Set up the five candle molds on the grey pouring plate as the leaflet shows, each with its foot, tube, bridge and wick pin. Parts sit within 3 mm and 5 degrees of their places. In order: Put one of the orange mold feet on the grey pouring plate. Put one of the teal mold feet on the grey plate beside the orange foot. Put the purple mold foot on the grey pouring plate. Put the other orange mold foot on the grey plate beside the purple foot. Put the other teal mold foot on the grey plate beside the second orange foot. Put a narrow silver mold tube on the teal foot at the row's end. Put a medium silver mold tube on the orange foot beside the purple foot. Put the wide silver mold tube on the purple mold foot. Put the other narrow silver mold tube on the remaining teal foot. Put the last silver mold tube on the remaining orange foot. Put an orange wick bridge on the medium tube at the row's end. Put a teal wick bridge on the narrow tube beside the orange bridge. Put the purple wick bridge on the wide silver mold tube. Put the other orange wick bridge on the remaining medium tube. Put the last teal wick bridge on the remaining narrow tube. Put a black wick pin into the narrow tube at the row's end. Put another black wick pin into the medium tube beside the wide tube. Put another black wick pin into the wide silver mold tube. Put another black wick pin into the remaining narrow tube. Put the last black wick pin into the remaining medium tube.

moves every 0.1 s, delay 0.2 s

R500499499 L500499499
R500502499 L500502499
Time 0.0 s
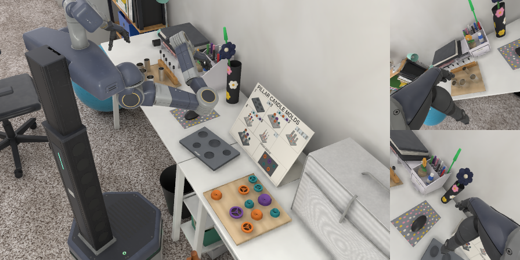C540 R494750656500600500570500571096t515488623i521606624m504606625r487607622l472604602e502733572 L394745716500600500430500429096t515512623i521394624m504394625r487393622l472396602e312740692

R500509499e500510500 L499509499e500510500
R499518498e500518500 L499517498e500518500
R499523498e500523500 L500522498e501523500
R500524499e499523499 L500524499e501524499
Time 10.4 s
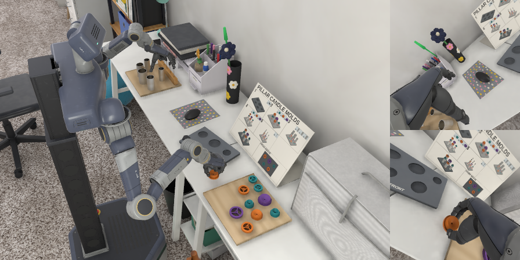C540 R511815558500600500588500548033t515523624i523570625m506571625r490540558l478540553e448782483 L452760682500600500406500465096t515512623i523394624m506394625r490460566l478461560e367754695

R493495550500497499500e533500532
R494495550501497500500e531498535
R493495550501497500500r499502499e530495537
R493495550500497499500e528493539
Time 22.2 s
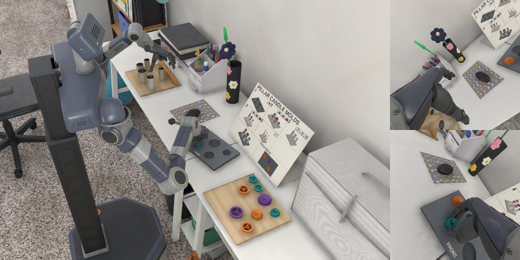C540 R493823610499600500541500591023t515527624i524565625m506566625r490542556l478542551e470782509 L451760682500600500406500465096t515512623i523394624m506394625r490460566l478461560e367754695

R500499499500501500500t501512497i499494498m500494498r500501500
Rt500504499i500498499m500498499r500501500
Rt500499500i500501500m500501500r500499500
Rt500498500i500502500m500502500r500499500
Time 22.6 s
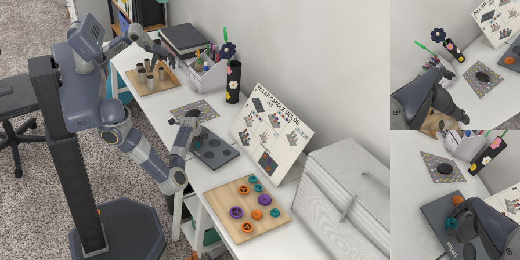C540 R494823610499600500542500591024t515526624i524565625m506566625r490543556l478542551e470782509 L451760682500600500406500465096t515512623i523394624m506394625r490460566l478461560e367754695

R499500499500501500500t500497500i500503500m500503500
R499498499t500496500i500504500m500504500
R499489499t500489500i500513500m500513500r500499502l500498504
R501481498500501500500t500488500i500514500m500514500r500499506l500499503e508492499
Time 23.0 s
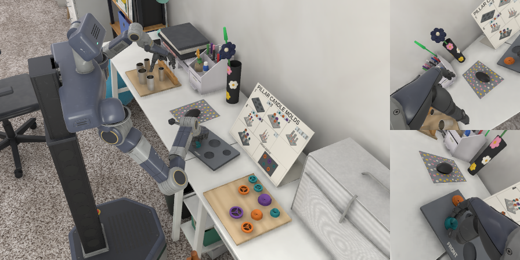C540 R493823610499600500543501590031t515523624i524568625m506569625r490542556l478542551e469782510 L451760682500600500406500465096t515512623i523394624m506394625r490460566l478461560e367754695

R509479488500504500500l501498506e506491492
R518481476500506500500m500504500l501500503e500493484
R526487466500507500500r500500502l500500503e495495478
R531494460500508500500r500500502l500500502e492496475
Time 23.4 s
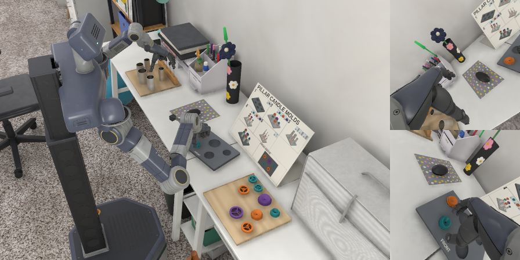C540 R496816606499600500546501589055t515512624i524582625m506583625r490541561l478540556e471779508 L451760682500600500406500465096t515512623i523394624m506394625r490460566l478461560e367754695

R533497458500507500500r500500502e491497475
R533497459500507500500r500500502e491496478
R532496460500507500500r500500502l501500501e492495480
R532496459500507499500e493494482
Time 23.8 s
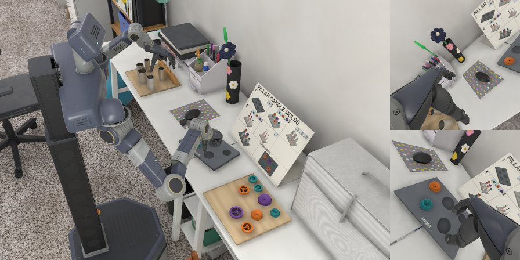C540 R510813589499600500556500583057t515511624i524582625m506583625r490541564l478540558e468778498 L451760682500600500406500465096t515512623i523394624m506394625r490460566l478461560e367755694

R532496459500507499500e494494484
R532497459500508500500r500500501l500499501e496493487
R532497459500508500500
R532496459499507500500
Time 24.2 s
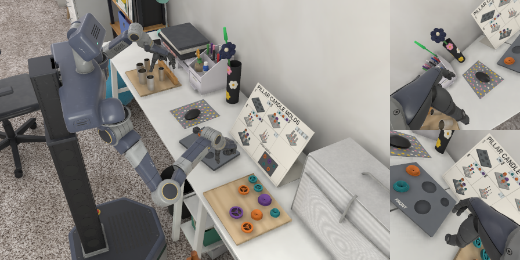C540 R527811569500600500566500575057t515511624i524582625m506583625r490541566l479539559e464774488 L451760682500600500406500465096t515512623i523394624m506394625r490460566l478461560e367754695

R532496460499507500500
R532496460500507500500e503490493
R532497459500507499500e504489494
R533496459500508499500e505489496
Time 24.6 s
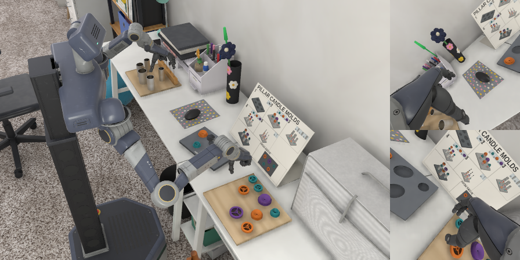C540 R541810551499600500574501567057t515511624i524582625m506583625r490541566l479539560e464771484 L452760682500600500406500465096t515512623i523394624m506394625r490460566l478461560e367754695

R532496460500508500500e508490499
R531497461500507500500e510489500
R530499463500507499500e510490502
R527501466500507499500e509492504
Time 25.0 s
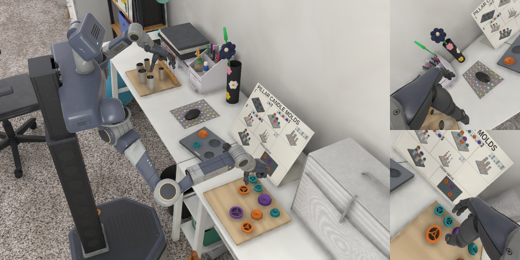C540 R556809533499600500581501558057t515511624i524582625m506583625r490541566l479539560e467766483 L452760682500600500406500465096t515512623i523394624m506394625r490460566l478461560e367755694

R516508478499505499500e506497504
R506512491499503499500
R501509497500502500500
hold
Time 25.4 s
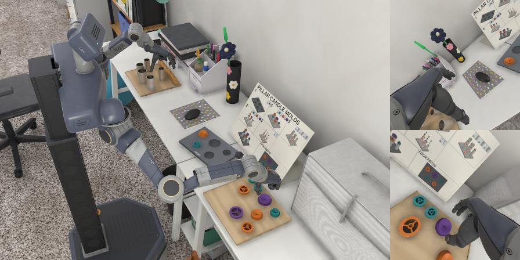C540 R564812523500600500586500552057t515511624i524582625m506583625r490541566l479539560e469765484 L452760681500600500406500465096t515512623i523394624m506394625r490460566l478461560e367754694

hold
hold
R499507501
R500515501
R500518501
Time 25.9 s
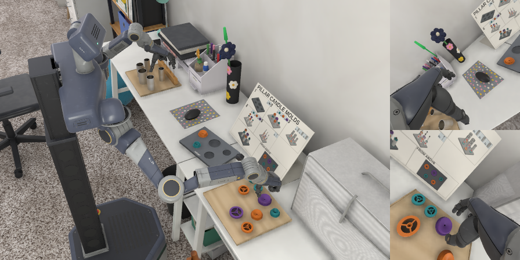C540 R565813523500600500586500551057t515511624i524582625m506583625r490541566l479539560e469765485 L452760682500600500406500465096t515512623i523394624m506394625r490460566l478461560e367754695

R500517501
R499515501500500499500
R499512500
R499506499
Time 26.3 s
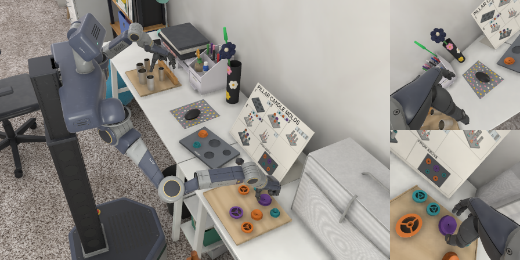C540 R565821524500600500586500551057t515511624i524582625m506583625r490541566l479539560e469769487 L452760682500600500406500465096t515512623i523394624m506394625r490460566l478461560e367754695

hold
hold
hold
Rt500506500i500495500m500495500
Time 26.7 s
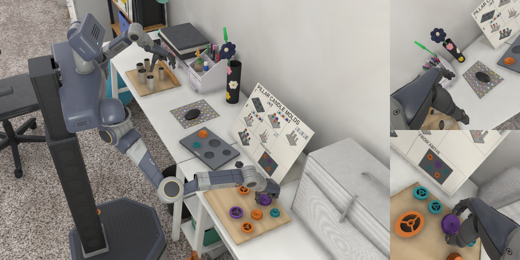C540 R565824523500600500586500551057t515511624i524582625m506583625r490541566l479539560e469769488 L452760682500600500406500465096t515512623i523394624m506394625r490460566l478461560e367754695

R499499500500499500500
Ri500495500m500495500
Rt500504500i500495500m500495500
R499499500500499500500t500504500i500495500m500495500
Rt500499500i499495500m500495500
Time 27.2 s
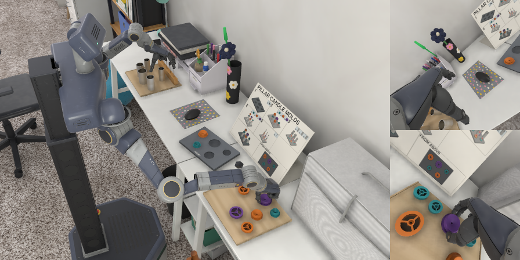C540 R565824523500600500586500552045t515516624i524576625m506577625r490541566l479539560e469769488 L452760682500600500406500465096t515512623i523394624m506394625r490460566l478461560e367754695

Rt501504500i499499500m500499500
Rt501512499i499497500m500497499r500500498l500501498
R499500500500499500500t502519497i499495499m500495498r500500497l501500497
R499498500t501518497i499493499m500493498l501501497
